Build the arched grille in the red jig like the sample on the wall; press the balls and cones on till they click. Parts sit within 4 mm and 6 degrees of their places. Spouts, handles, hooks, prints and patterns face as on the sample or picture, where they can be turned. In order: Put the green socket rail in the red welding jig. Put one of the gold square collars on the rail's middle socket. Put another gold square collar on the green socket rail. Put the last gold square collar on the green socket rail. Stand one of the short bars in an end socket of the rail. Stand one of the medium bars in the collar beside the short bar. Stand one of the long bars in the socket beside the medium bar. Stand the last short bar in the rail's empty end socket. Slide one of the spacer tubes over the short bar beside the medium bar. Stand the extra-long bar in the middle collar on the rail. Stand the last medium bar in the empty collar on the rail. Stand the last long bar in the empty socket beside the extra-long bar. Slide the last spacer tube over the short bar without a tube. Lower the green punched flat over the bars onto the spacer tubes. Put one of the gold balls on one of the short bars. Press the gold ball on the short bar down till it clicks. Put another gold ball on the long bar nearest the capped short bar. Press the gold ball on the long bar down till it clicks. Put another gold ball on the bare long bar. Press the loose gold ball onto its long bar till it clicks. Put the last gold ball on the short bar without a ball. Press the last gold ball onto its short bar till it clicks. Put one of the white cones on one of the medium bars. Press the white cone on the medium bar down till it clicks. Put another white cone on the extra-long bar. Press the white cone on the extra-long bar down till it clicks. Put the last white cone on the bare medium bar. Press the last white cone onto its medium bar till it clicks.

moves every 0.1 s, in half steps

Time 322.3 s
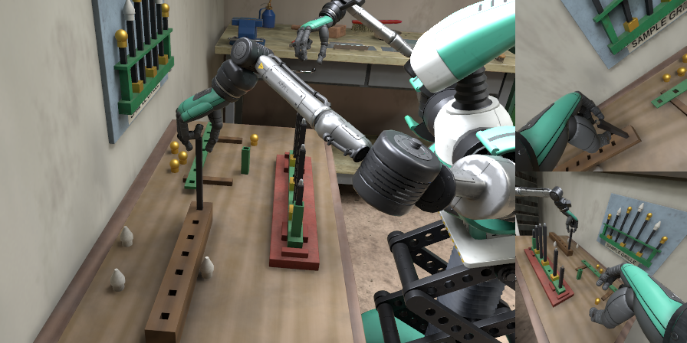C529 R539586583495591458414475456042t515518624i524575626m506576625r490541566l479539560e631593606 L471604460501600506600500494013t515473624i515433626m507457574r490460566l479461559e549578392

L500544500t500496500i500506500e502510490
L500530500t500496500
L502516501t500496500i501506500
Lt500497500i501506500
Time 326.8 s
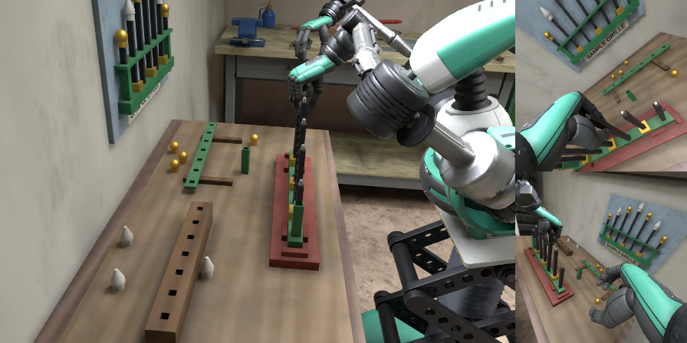C529 R539586583495591458414475456042t515518624i524575626m506576625r490541566l479539560e631594606 L527597505500600498600500497002t515467624i516445626m507455563r490458556l478458551e550560420

hold
L500498500
L498498499
L496500498
L496500498
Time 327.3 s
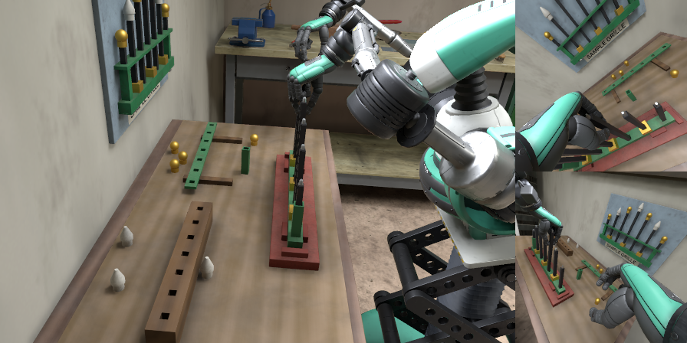C529 R539586583495591458414475456042t515518624i524575626m506576625r490541566l479539560e631594606 L526598505500600498600500497002t515467624i516445626m507455563r490458556l478458551e550560420

L496500500
L496500500
L496500498
L498500499
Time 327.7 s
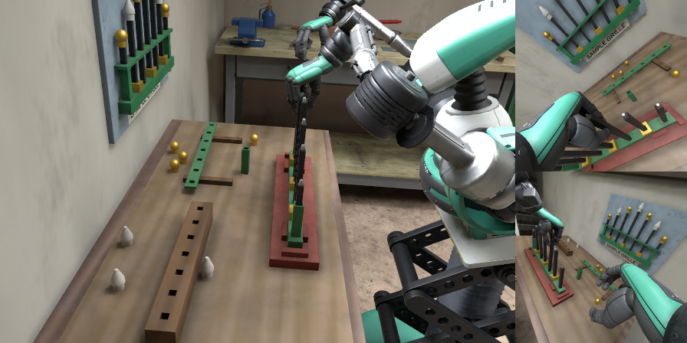C529 R539586583495591458414475456042t515518624i524575626m506576625r490541566l479539560e631594606 L525598505500600498600500497002t515467624i516445626m507455563r490458556l478458551e550560420

L500506500t502490497i501508497r500499500e503496499
L500512500
L501508498
hold
